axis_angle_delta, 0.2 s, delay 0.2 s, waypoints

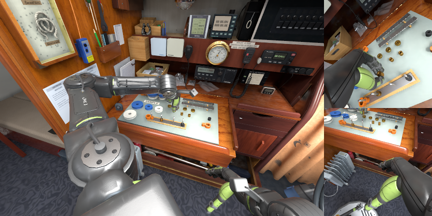R 281 141 64, -42 30 -86, 73 67 -12, 96, tips 15 -12 123, 21 106 124, 4 106 125, -13 107 122, -28 104 102. L 394 503 97, 0 1 -100, -75 -66 -1, 6, tips 14 -36 124, 24 -57 125, 6 -58 125, -10 -42 56, -22 -42 51. Base. Head 59 38. Camera 64 77 530, 40 67 -62, 86 -51 0

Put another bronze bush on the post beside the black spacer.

right position: 0.0 0.0 0.0; rotation: -0.01 0.00 -1.00 0.5
left position: -1.7 -2.0 -1.2; rotation: -0.76 0.08 0.65 0.6; gripper: 0.0; thumb: 0.3 -1.2 -0.4; index: -0.2 0.7 -0.2; middle: 0.0 0.5 -0.2; ring: 0.0 0.0 0.0; little: 0.1 0.1 0.1
base: 0.0 0.0 0.0
